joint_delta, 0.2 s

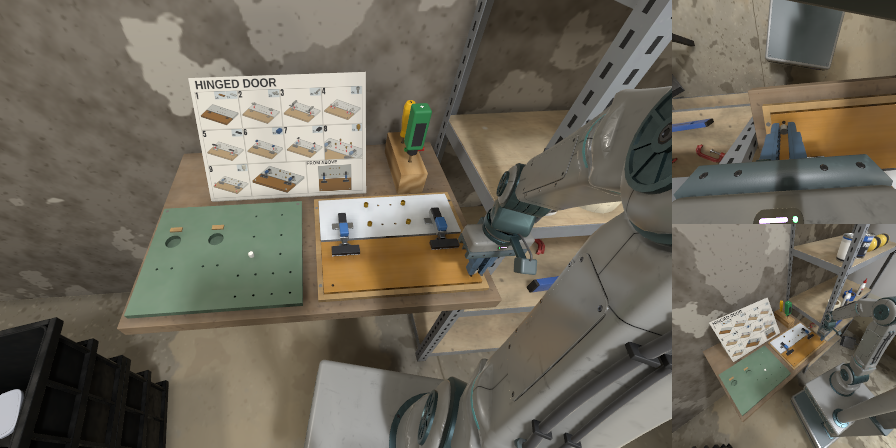R joints 17 6 3 135 0 40 -27, 378 -75 37, 0 1 -100, -23 97 1, 10. Torso joints 444. Base. Camera -1 162 587, 63 10 -77, 16 -99 0

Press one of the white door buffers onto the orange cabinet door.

R499512500507499480501490 B500500500
